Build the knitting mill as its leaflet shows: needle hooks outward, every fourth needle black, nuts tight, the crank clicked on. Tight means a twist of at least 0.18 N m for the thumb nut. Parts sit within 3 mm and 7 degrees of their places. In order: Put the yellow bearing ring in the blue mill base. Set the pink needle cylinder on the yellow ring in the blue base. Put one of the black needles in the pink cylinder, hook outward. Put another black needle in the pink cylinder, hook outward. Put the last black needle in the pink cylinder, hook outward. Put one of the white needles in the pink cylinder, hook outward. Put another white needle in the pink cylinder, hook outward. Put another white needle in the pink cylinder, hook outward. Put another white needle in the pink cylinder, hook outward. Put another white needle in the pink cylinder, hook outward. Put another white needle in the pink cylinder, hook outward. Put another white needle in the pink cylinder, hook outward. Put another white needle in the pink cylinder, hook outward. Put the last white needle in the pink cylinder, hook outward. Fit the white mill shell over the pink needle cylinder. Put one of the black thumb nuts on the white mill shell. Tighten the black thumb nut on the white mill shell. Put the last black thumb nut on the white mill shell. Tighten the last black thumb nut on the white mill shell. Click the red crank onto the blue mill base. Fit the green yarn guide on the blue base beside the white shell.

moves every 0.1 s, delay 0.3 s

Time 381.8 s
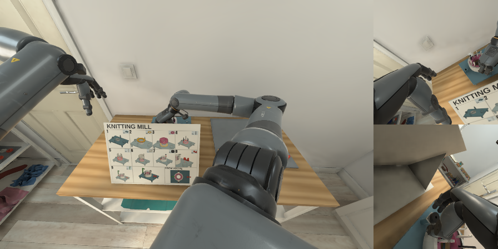C542 R471626378495599514405500468042t516517623i526576625m506577625r487540566e570565337 L418564351500600500514500401096t517513622i529394623m506393625r482393621e417546241 E442542

R490499501
R492499491500500500500
R499499486
R504500484
R501500483t503504500e507493497
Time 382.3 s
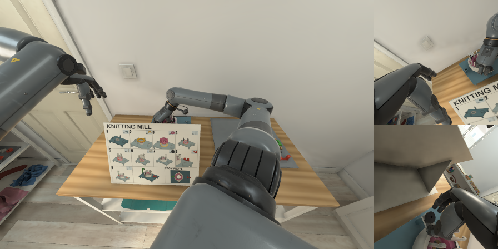C542 R468626379493599512412500452043t516516623i526576625m506577625r487540566e565568340 L418564351500600500514500401096t517513622i529394623m506393625r482393621e418546241 E442542

R496499483t504506500
R497499484t504508500
R504500489t502509500
R512500504t500505500
R514500518t499499500
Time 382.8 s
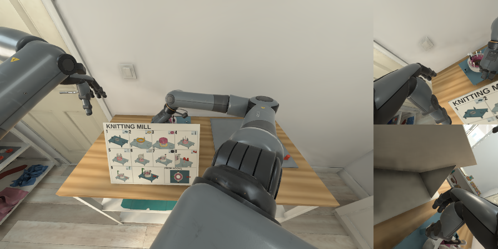C542 R468626371493599512412500452044t518516624i526576625m506577625r487540566e568565338 L418564351500600500514500401096t517513622i529394623m506393625r482393621e417546241 E442542

R503500526
R490500526
R490499516
R496499505
hold
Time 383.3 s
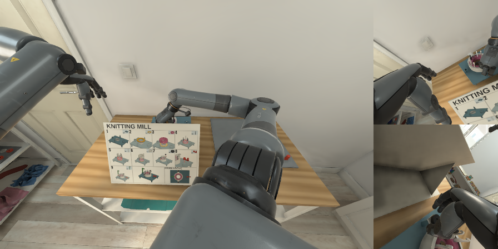C542 R470626379493599512412499452042t517518624i526576625m506577625r487540566e565567339 L418564351500600500514500401096t517513622i529394623m506393625r482393621e417546241 E442542

hold
hold
hold
hold
hold
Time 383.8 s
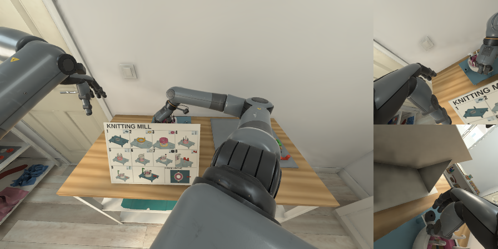C542 R469626381493599512412500452042t517518623i526576625m506577625r487540566e564567340 L418564351500600500514500401096t517513622i529394623m506393625r482393621e417546241 E442542

hold
R504500495t499502500i500497500m500496500
R508500492500498499500t500504500i500498500m500497499
R506500494500489499500t501520496i499490498m500490497r500501498e499497501
R503500497500479500500t500503500i500497500m500497500r500500501
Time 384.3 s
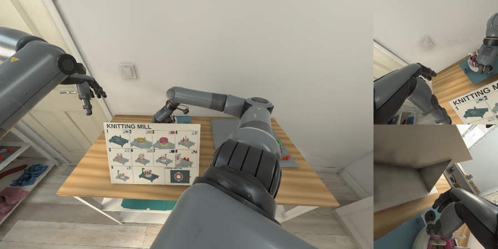C542 R470626380493599512412500452041t517518623i526576625m506576625r487540566e565567340 L418564351500600500514500401096t517513622i529394623m506393625r482393621e417546241 E442542

R500501499500475500500t501512497i499493499m500493498r500500499
R499501499499476500500t499494501i500502501m500502501r500500501
R500500500499484500500t499494501
R499499499500494500500t498492502r500500501
Rt499496501
